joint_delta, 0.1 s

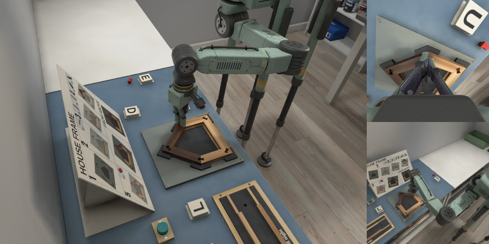R joints -94 97 81 107 -99 -96 54, 590 304 57, 0 0 -100, -93 -36 0, 0. Torso joints 591. Base. Camera 895 918 755, -32 -62 -72, -91 42 4

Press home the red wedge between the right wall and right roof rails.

R500498503501503502500501 B500500500
